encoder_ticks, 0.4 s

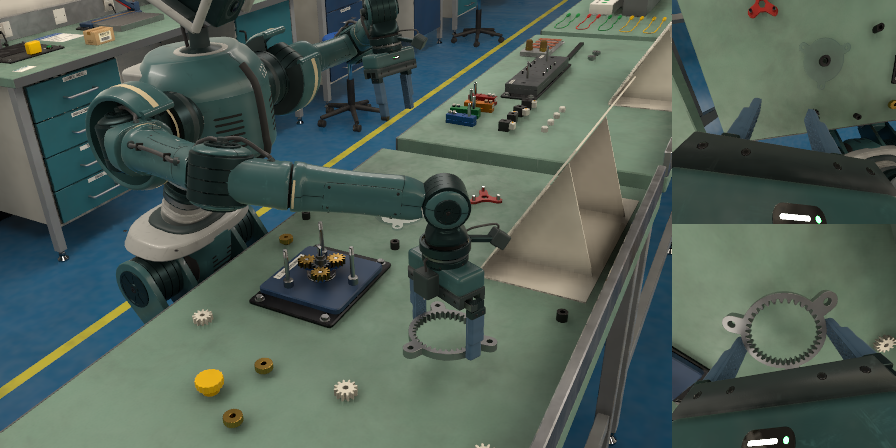R joints 97 23 -108 55 -76 80 -34, 613 -207 58, 1 0 -100, 90 -44 1, 107. L joints 149 96 -115 141 -72 104 29, 271 324 190, 19 -7 -98, -35 -94 0, 61. Torso joints 354. Base. Camera 929 -966 669, -48 74 -46, 85 51 -6
3150,2313,815,2670,1182,2963,1656,107,3743,3140,735,3652,1225,3235,2377,61,354,0,0,2048

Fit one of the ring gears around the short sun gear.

3218,2322,810,2696,1214,3012,1667,102,3743,3140,735,3653,1226,3236,2377,61,354,0,0,2048
